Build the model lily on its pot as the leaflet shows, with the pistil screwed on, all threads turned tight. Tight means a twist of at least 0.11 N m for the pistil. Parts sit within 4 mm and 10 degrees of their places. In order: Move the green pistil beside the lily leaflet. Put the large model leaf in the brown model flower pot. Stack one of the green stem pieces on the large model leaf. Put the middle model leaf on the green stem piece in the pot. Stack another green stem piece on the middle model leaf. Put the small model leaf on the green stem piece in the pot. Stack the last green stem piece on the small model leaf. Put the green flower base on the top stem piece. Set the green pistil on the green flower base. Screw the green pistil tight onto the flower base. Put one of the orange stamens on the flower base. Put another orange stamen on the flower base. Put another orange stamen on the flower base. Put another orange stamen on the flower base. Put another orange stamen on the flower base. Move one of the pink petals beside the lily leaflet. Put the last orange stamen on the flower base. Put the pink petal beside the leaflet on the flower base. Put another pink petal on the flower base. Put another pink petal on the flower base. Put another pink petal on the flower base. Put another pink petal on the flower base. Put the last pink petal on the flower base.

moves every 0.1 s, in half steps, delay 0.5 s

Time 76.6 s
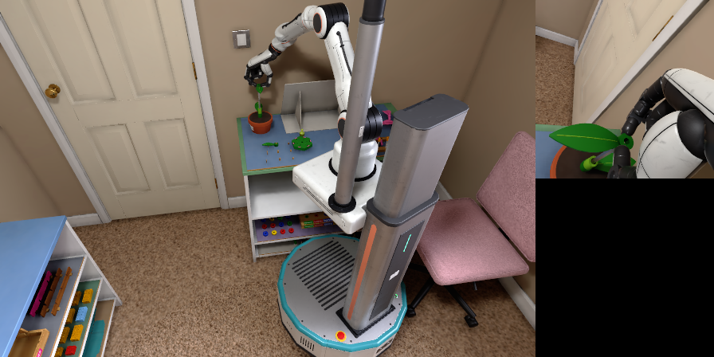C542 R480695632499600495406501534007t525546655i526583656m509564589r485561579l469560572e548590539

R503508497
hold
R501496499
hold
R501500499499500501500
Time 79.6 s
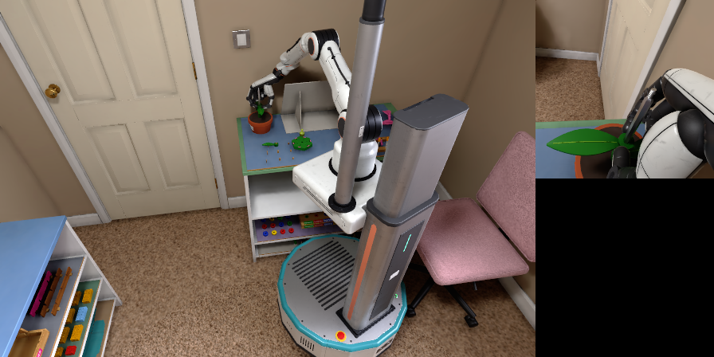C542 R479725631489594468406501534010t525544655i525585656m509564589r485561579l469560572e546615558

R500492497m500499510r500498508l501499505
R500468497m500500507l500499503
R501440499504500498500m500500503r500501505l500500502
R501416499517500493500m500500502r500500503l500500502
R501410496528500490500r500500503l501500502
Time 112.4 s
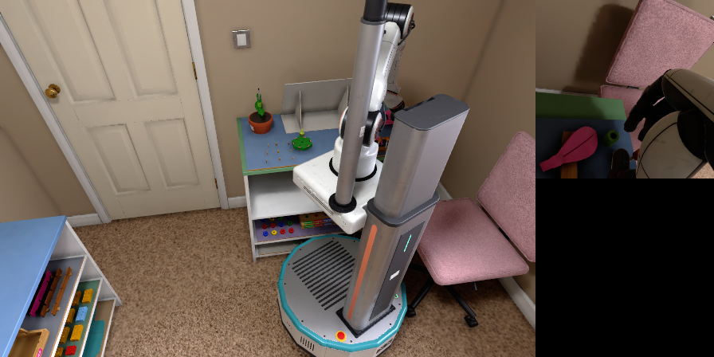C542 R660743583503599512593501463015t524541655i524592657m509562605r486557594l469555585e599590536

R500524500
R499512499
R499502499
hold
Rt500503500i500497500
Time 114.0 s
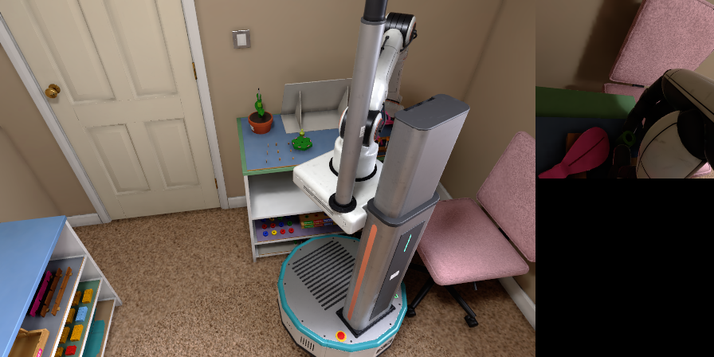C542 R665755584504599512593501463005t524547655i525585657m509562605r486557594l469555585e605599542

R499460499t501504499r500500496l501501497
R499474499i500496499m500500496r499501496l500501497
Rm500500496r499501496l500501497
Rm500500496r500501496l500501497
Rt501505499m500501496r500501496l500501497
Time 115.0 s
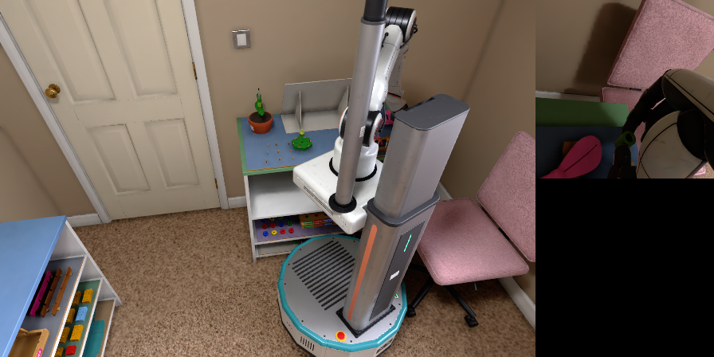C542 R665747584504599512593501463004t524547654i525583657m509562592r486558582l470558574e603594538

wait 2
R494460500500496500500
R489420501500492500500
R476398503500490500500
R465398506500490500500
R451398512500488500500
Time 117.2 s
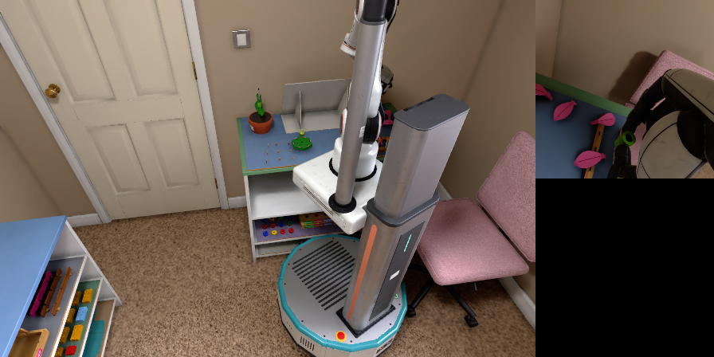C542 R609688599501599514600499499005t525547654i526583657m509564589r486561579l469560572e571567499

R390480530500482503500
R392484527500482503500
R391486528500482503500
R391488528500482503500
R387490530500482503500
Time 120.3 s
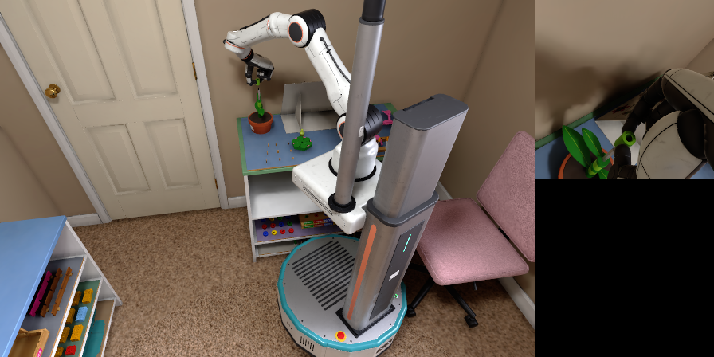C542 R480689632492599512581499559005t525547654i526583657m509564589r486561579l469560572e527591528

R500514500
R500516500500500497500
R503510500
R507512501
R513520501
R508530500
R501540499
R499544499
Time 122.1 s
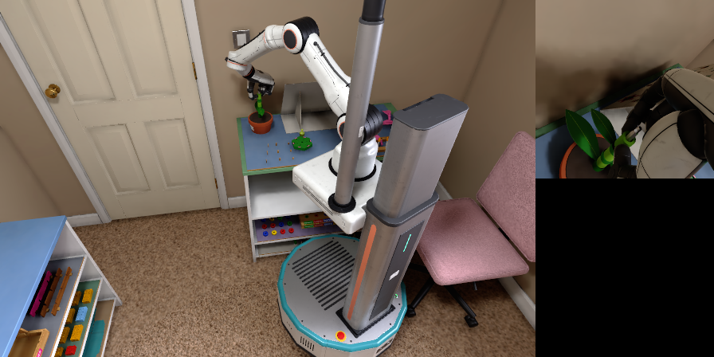C542 R481710632495599512580497560005t525547654i526583657m509564589r486561579l469560572e523598533

Rt501500500i500499500
Rt500499500i500501500
Rt500498500i500502500
Rt500498500i500503500
Rt500497500i499503500
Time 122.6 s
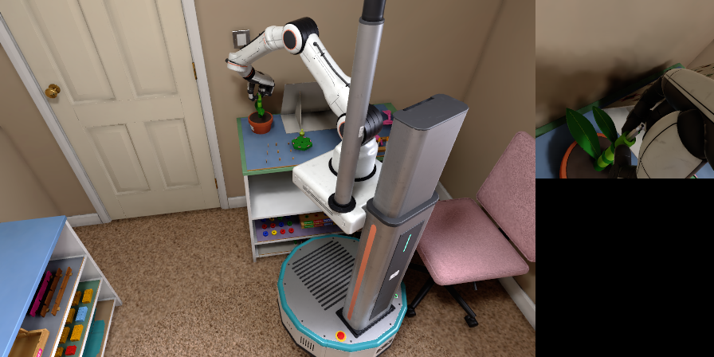C542 R481710632494599512580497560005t524547654i526583657m509564589r486561579l469560572e523598533

Rt500496500i499505500m500499506r500498505l501498504
Rt500498500m500499508l500498504
Rm500500508r500497509l501497508
Ri500501499m500500508r500499506l500499505
R503486497t500501500m500499507r500500505l500500504
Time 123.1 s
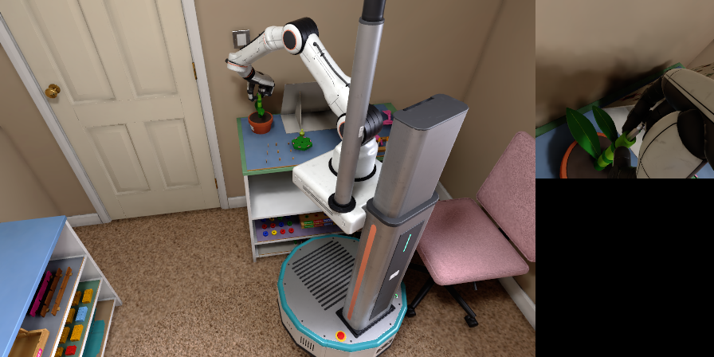C542 R481711632494599512580497560010t524544655i525587657m509564589r486561579l469560572e523598533

R504466496m499500503r500500503l500500502
R513452482m499500503r500500503l501500502
R528448463r500500503l501500502
R545454447499504499500r500499502l501500502
R562460440496510499500m500500501
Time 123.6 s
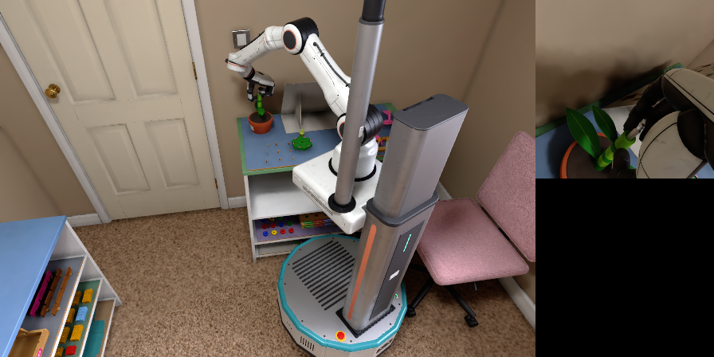C542 R481710632494599512580497560013t524542655i525591656m509562602r486558589l469557580e523598533

R572484438494516497500i500499500r500499501l500499501
R580516438493518496500l500499501
R582542439493520496500
R582554442491522498500
R577558445491522498500
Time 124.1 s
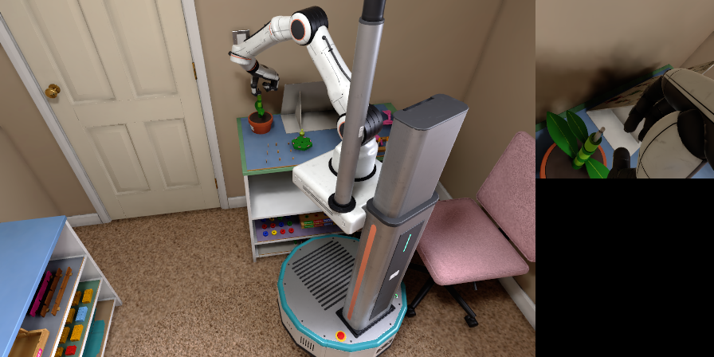C542 R490698622495599512582498557012t524543655i525591656m508562605r486557593l470556584e531585524

R577564445493522496500
R574568448493520496500
R568568451491520498500
R566572454493518499500
R560576457494516500500
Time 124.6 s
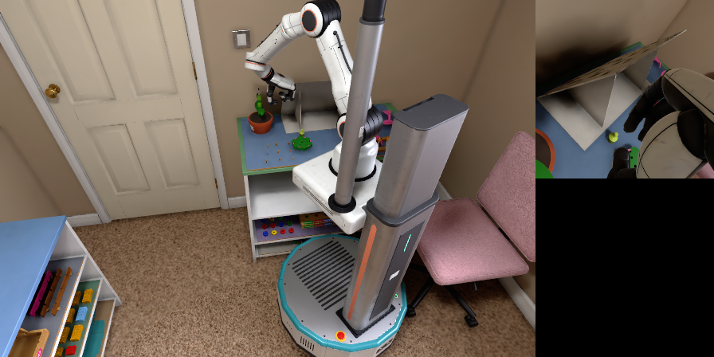C542 R511708606498600507591499541012t524543655i525591656m509562605r486557594l470555584e537580520

R546570467496514499500
R527552482496510499500
R514532491
R506512497499502499500
hold
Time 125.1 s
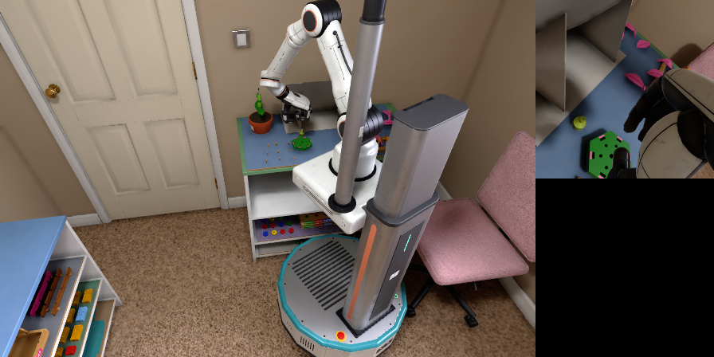C542 R529728592500600501597500524012t524543655i525591656m509562605r486557594l470555584e538583525

hold
hold
Rt500499502i500502503m500500502
Rt500491510i498513514m499501516
Rt500472521i502534522m498513545
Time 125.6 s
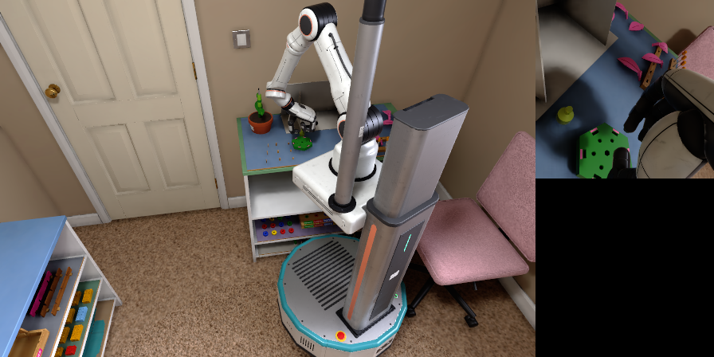C542 R533736590501600499598500519012t524543655i525591656m509562605r486557594l470555584e536587530

Rt501455519i507547516m498553565
Rt499459510i506537505m500582552
Rt497471500i507515499m502570523
Ri504507498m503532501
Rt498493498m502511499
hold
Rt500499500m500503501
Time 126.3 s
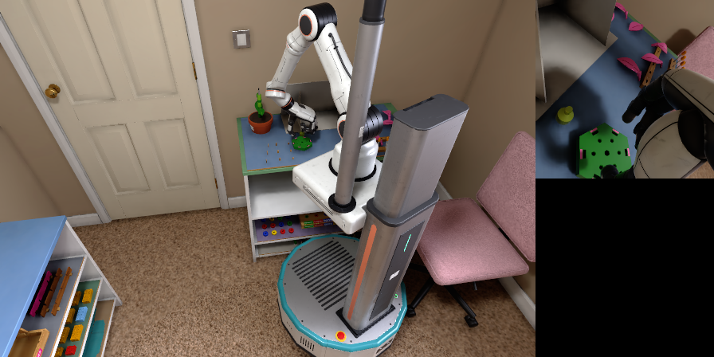C542 R533736590501600499598500519089t525505678i528637680m506595668r486557594l470555584e536587530

hold
R501510499t500506502i500495501m500494500
R500532497t500511502i500489501m500488500
R500546497t500513501i500488501m500488500
R500544497t500511500i500490500m500490500
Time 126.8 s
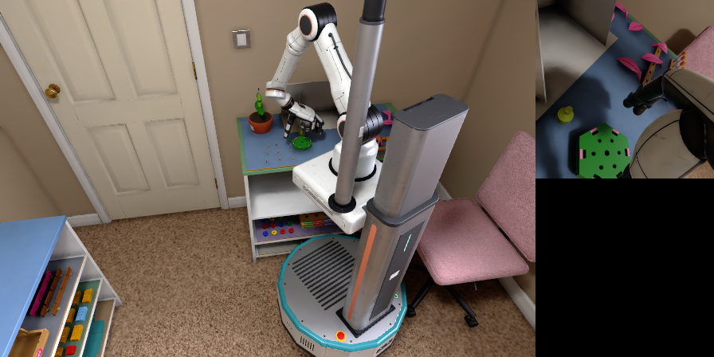C542 R533736590501600499598500519136t521484675i533649677m509649678r486557594l470555584e536587530

R501534499t500502500i500499500m500499500r500500499
R503524497t500499500i501500500m500499500r499500500
R501514499t500502500i501500500m500499500
R501506499t500509500i500496500m500495500r500501498l501500498
Rt500500499i500500499m500498500r501500500l501500500
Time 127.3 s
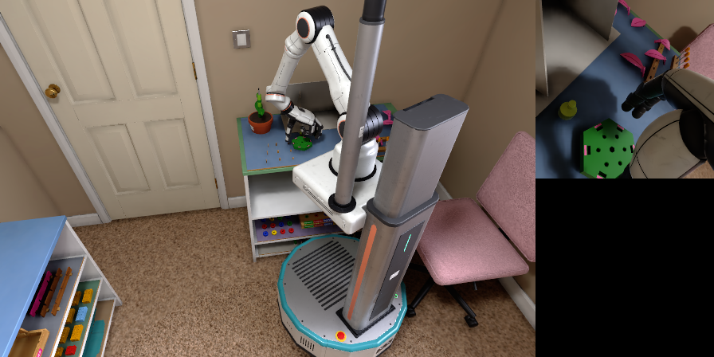C542 R533742590501600499598499519121t522495677i533638678m509638678r486557594l470555584e534590533

R501498499t499500500i499500500m500499500
Rt500505500i500497500m500496500r500500499l500500499
Rt500505500i500494500m500495500r499500500l500500501
Ri500496500m500495500l500500501
Rt500503500i500495500m500495500r500500501
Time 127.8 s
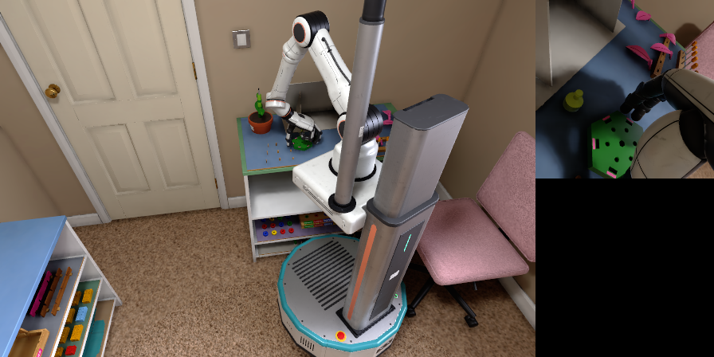C542 R533748589501600499598500519110t522502677i534633678m509633678r486557593l470555584e531594536

Rt500504500i500495500m500495500
Rt500504500m500495500
Rt500504500i500495500m500495500
Rt500499500i500495500m500500499
Ri500499500m500501500
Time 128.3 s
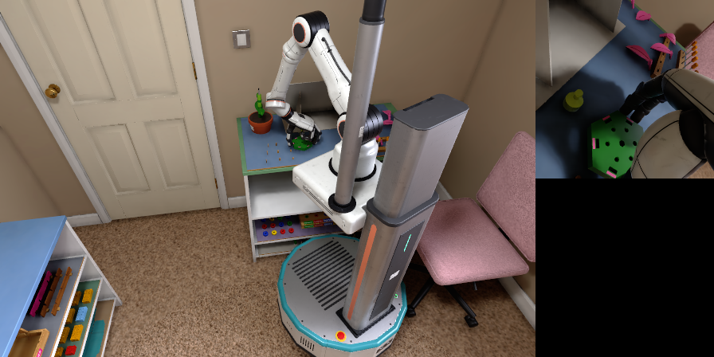C542 R533748589501600499598500519100t522506677i534628678m509627678r486557593l470555585e531594536

Rt500506500i500499500m500497500r500500499l500500499
Rt500513500i500496500m500494500r500500496l501500496
Rt501517500i500494500m500492499
R501492499i499493500r500500496l501501496
R501478499t501516499i499492500m500491499r500500496l501501496
R501466499r500500496
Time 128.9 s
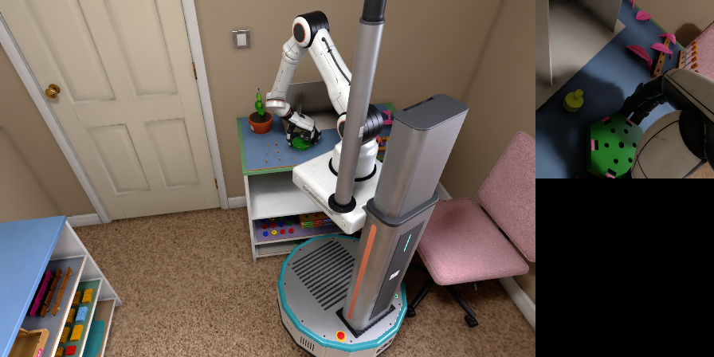C542 R533748589501600499598500519092t522509677i534622678m509622678r486557594l470555585e531594536

R503460500r500501496l500501497
R503468500r500501496l500501497
R501484499
Rr499501496l500501497
hold
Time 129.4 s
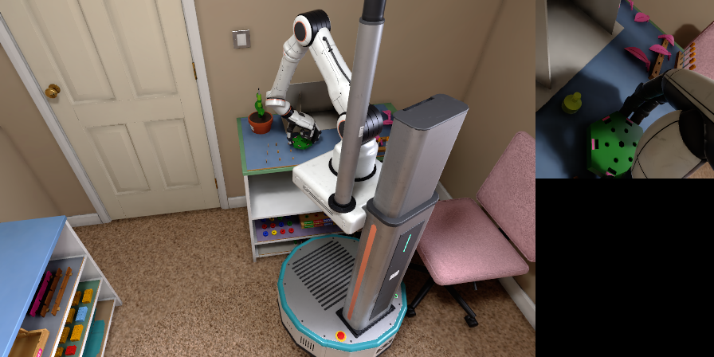C542 R533745589500600499598500519089t522511677i533622678m509622678r486557587l470556578e532593535

hold
R500462500500498500500r500502499l500501499
R499424501500496500500
R496398504500492500500
R495396506500490500500r499502499
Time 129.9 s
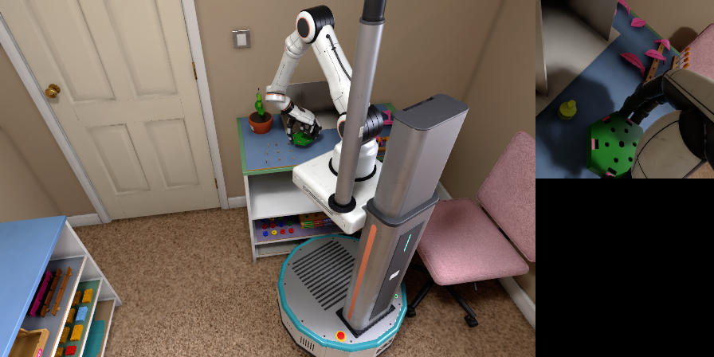C542 R533740589501600499598500519089t522511677i533622678m509622678r486558582l470558574e534589532

R488394511500490500500
R482394514500490500500
R476394521500488500500
R472398525499486499500
R463402532499486499500
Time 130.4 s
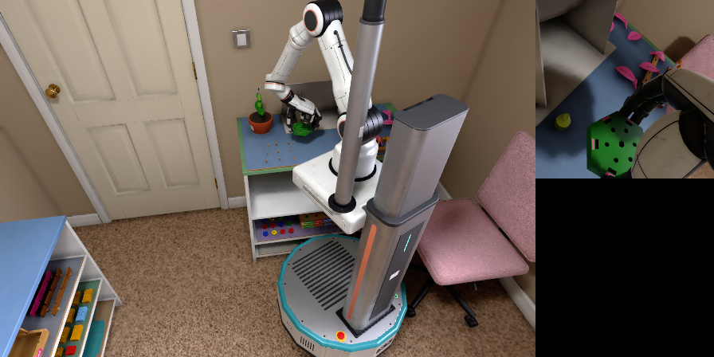C542 R532724590500600499597500524089t522511677i533622678m509621678r486560580l469559573e539582524

R458408535500486500500
R450414541500484500500
R443420548500484500500
R435432554500484500500
R431444559501484501500
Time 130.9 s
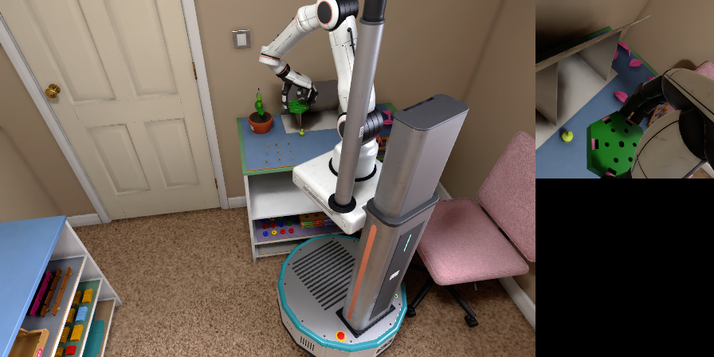C542 R524693597501600499593500536089t522511677i533622678m509621678r485561580l469559572e548573511

R425458562501484501500
R421470563501484501500
R420488565501484501500
R421506566501486501500
R429530560503486503500
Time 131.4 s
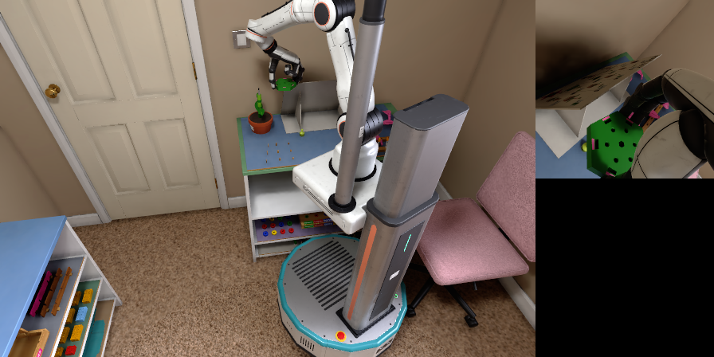C542 R510675609501600499588499548089t522511677i533622678m509621678r485561580l469559572e545574512

R439548550503486503500
R462552530503490503500
R481546515503494503500
R496524504
hold
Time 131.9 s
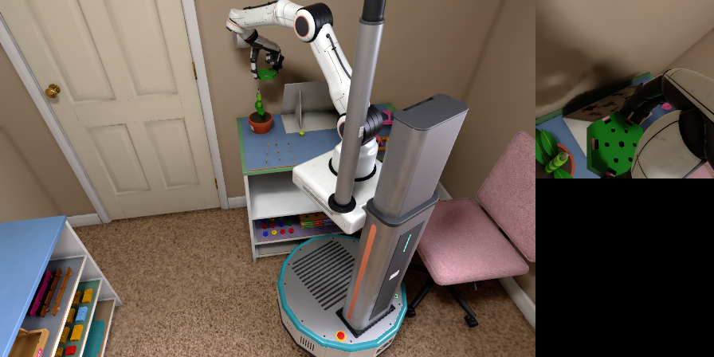C542 R486673628502600499580499560089t522511677i533622678m509621678r485561580l469559572e529589528

hold
hold
hold
R499508499
R493518499
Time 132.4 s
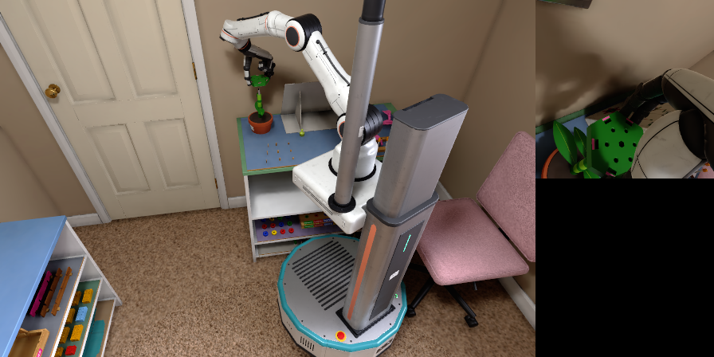C542 R480683632502600499577499564089t522511677i533622678m509621678r485561580l469559572e525595532

R494518500
R500512500
R508512497
R513520498
R508526500499498501500
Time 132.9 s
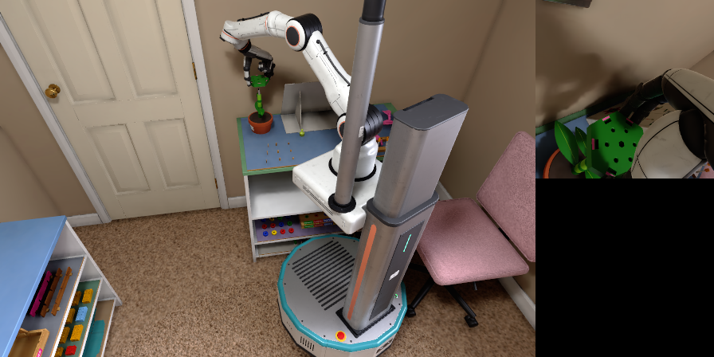C542 R479685632501600500577499564089t522511677i533622678m509621678r485561580l469559572e525596532

R501532499499496501500
R499530499500492500500
R499524499501490501500
R501514499501494501500
R501510499
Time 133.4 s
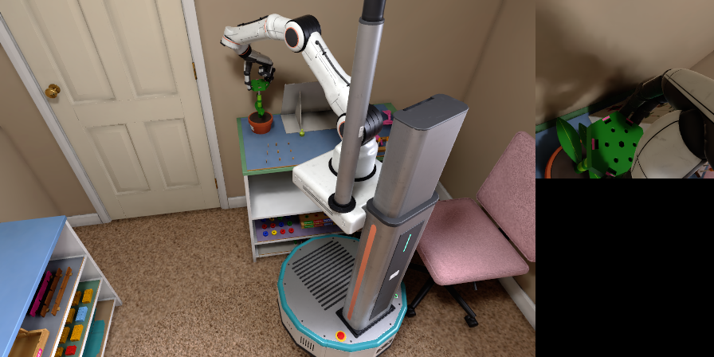C542 R480690632501600499576500565089t522511677i533622678m509621678r485561580l469559572e524597533

R501506499
hold
hold
Rt500508500i500496500m500496499
Rt499500500i500499500m500499500
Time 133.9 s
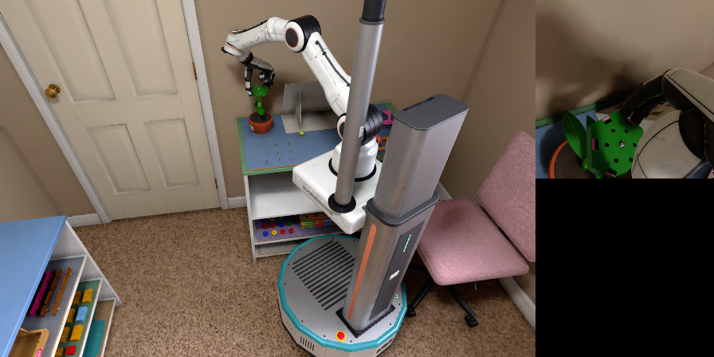C542 R480697632500600499573500569089t521511677i533622678m509621678r485561580l469559572e524597533

Rt500499500i500501500m500501500
Rt500499500i500502500m500502500
Rt501498500i500503500m500502500
Rt501497500i500503500m500503500
Rt501496500i500503500m500503500
Rt500497500r500500504l500500503
Rt500499500r500499506l500499505
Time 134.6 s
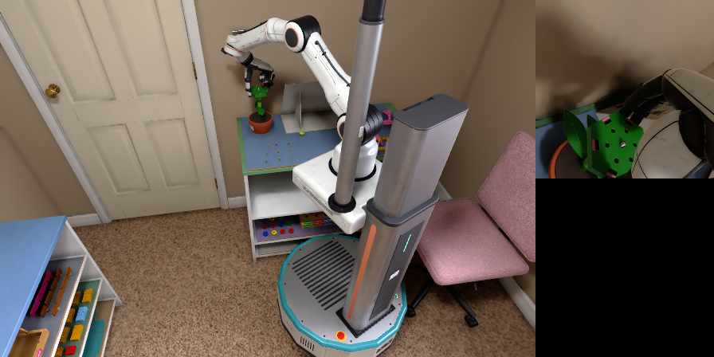C542 R480697632500600500573500569093t521509677i533624678m509624678r485561580l469559572e524597533

Rr500497510l501498505
R503488500r500498506l501497507
R503468500r500500503
R515454481500502500500t500506500i500494500m500494500r500499505l501499506
R534452447500508500500t500512500i500489500m500489500
R553460424500512500500t500512500i500488500m500488500
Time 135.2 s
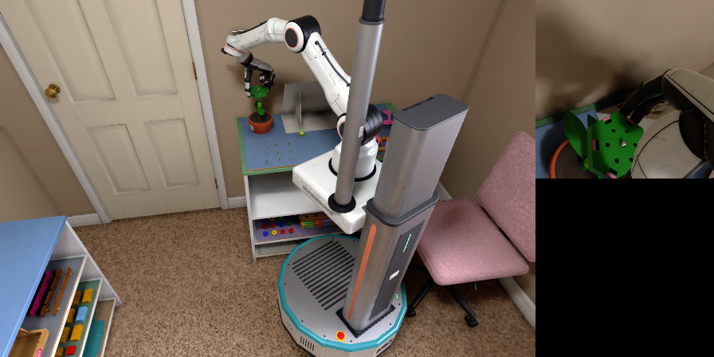C542 R480697632500600500573500569100t521506677i534627678m509627678r485560585l468558576e524597533

R567466420500514500500t500511500i500488500m500488500
R576476425499516499500t500510500i500488500m500488500
R584484431497518497500t500509500i500488500m500488500
R592494437497520497500t500509500i500488500m500488500
R596504444496522499500t500509500i500494500m500495500
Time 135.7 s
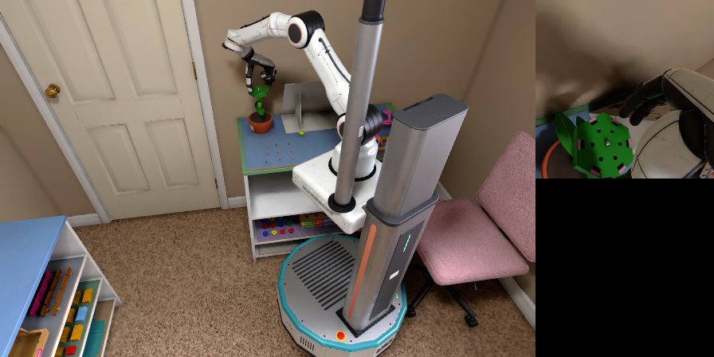C542 R484688625500600500575500566083t522514677i534619678m509618678r486557594l470556585e530586525

R598520451496522499500t500510500i500495500m500495500
R596536463497522497500t500500499i500498500m500498500l501500499
R589552476497522497500t500504499i500494499m500494499r500500497l501500497
R582570490499522499500t500503500i500498500m500498500r501500500l501500500
R567584504499522499500t500504500i500499500m500499500r501500500l500499500
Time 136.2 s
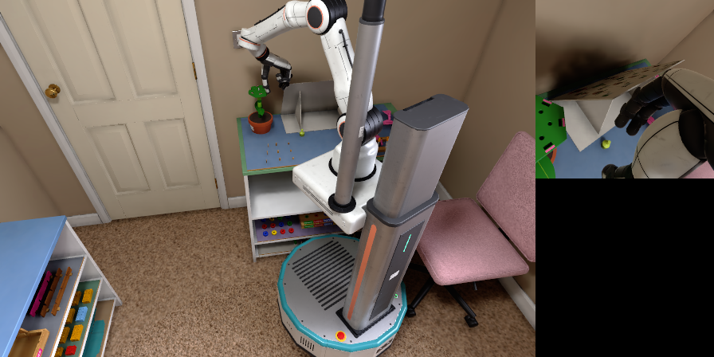C542 R506684606500600500585500553049t522529677i534600678m509599678r486557594l470556585e544574512

R550592516500520497500t500499501r500500502l500500501
R534598525500518497500t499500500i500499500
R517598532501516499500t500505499i500497499m500497499r499500498l500501499
R507600536500516500500t500502500i500501500m500501500r499500500l500500501
R498598541500514500500m500501500l500500501
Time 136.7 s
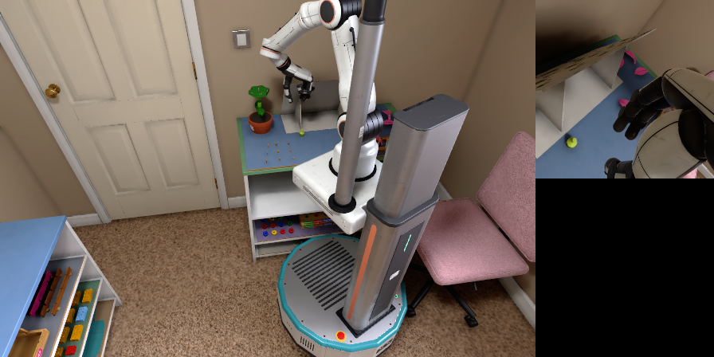C542 R530697600499600499594501535036t522537676i534594678m509594678r486557593l470556584e548574514

R492586539503510500500r500500501
R492570530503508500500
R492542517
R496518507
R499500501501500501500
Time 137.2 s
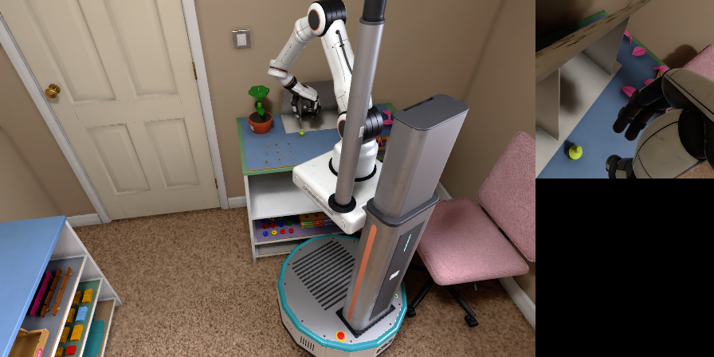C542 R536724608500600498598501519033t522539676i534594678m509594677r485557593l469556584e540589535

hold
hold
hold
hold
R499498499
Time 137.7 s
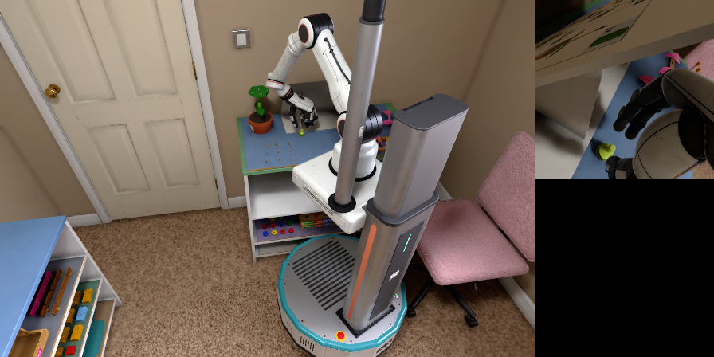C542 R534738614500600498599500514036t521538677i534595678m509595678r486557594l469556585e536598542

hold
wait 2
R506520497
R510540498
R508546497
R504540498
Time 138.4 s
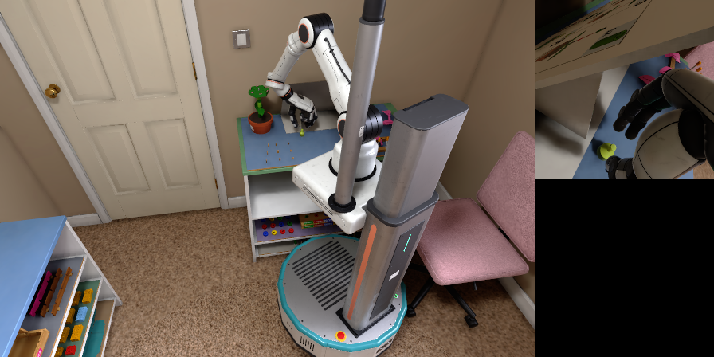C542 R534738614500600499599500514036t521538677i534595678m509595678r486557594l469556585e536597542

R501530499
R501520499
R501510499
hold
hold
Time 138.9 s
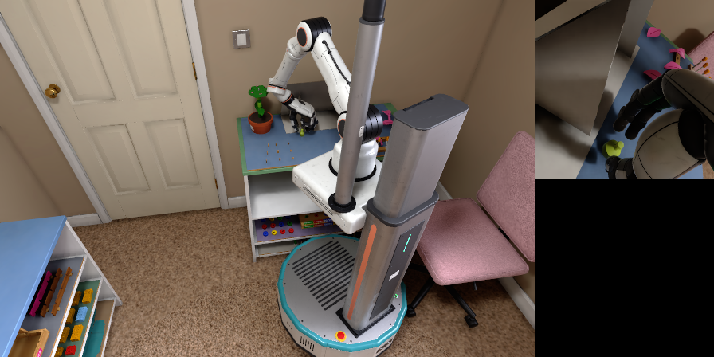C542 R535747613500600498599500514036t521538677i534595678m509595678r486557594l469556585e535603546

Rt500503500i500498500m500498500
Rt500505500i500496500m500496500
Ri500496500m500496500
Rt500504500i500496500m500496500
Rt500504500i500496500m500496500
Rt500504500i500496500m500496500
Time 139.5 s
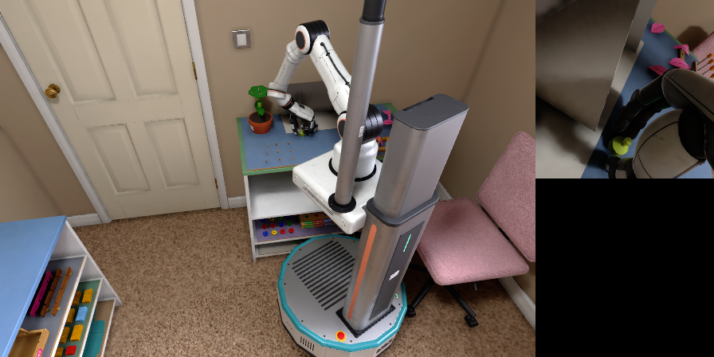C542 R535750613500600499599500514036t521538677i534595678m509595678r486557594l469556585e534604547

Rt500504500i500495500m500496500
Rt500499500i500498500m500501500
Rt500506498i499498499m500498499r500500499l501500499
Rt501513496i499496498m500495498r500500496l501500496
R501496499t501515496i499494498m500493498
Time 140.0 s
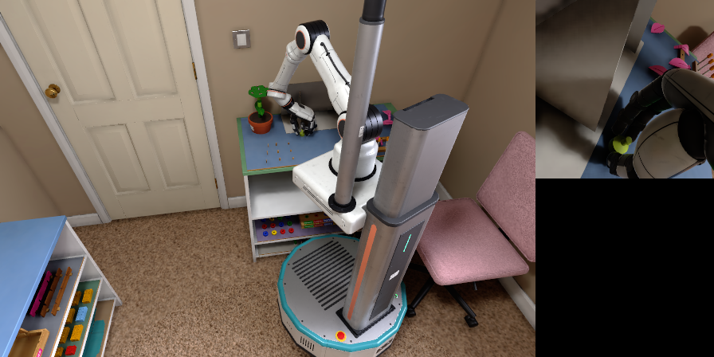C542 R535750613500600499599500514022t522545677i534589678m509589678r486557594l469556585e534604547

R501484499t501510497i499495498m500495498r500500496l501501496
R501472499t500510497m499494497r500500496l501501496
R501464499i499494498r500501496
R500462500t500511497m500494498r500501496l500501497
R500474500r500501496l500501497
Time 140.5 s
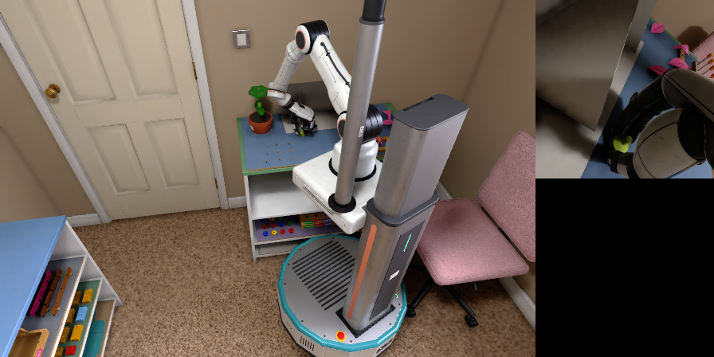C542 R535750613500600499599500514019t522547676i533587678m509588678r486557591l470556582e534604547

R501490499t500512497r500501496l500501497
Rt501514496m499493497r500501496l500501497
Ri499494498l500501497
R501494496500498500500i499493498r499502498
R505464486500490500500
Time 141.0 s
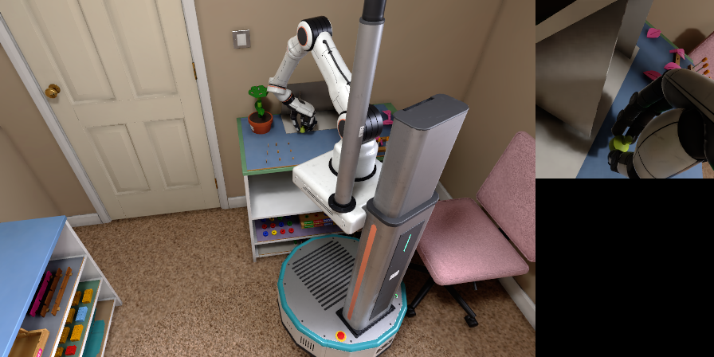C542 R535743613500600499599501514018t522547676i533587677m509587677r486557586l470557577e536600544

R511430473500480500500t500515495r499502499
R511406464501472501500m500493497r500502499
R508398461501466501500
R501392463500460500500
R494392465499458501500
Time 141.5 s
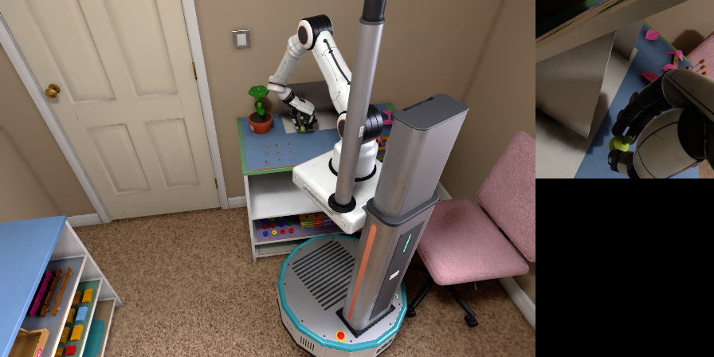C542 R535741613500600498599500516018t522548676i534587677m508587677r486559580l469559573e537597541

R484394470499454501500
R475394474499448501500
R462400482499446501500
R451406491499446501500
R435418503497444503500
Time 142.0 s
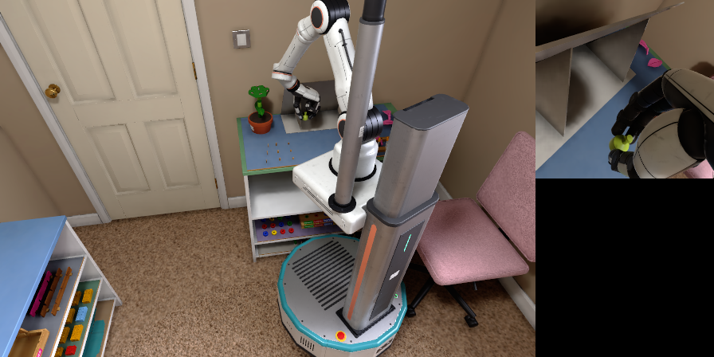C542 R536715604499600499589501546017t522548676i534587677m508587677r486561579l469559572e549575517

R421432515497442503500
R412448528497440503500
R406460542497440503500
R405478551496442504500
R407492558497446506500
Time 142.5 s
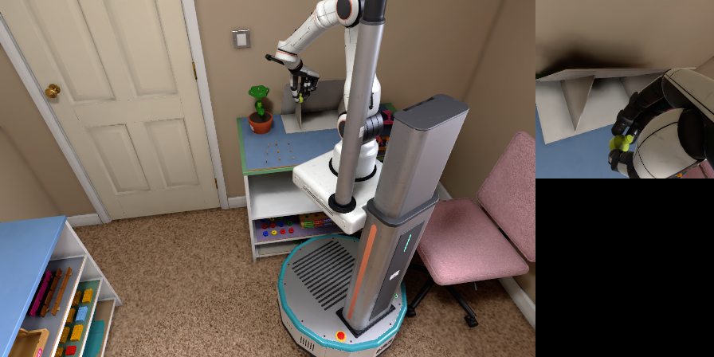C542 R526687599498600498555503583017t522548676i534587677m508587677r486561579l469559572e561566495

R417506565499452504500
R424514569500456506500
R434524573500460506500
R443528572500464506500
R458528564500474506500
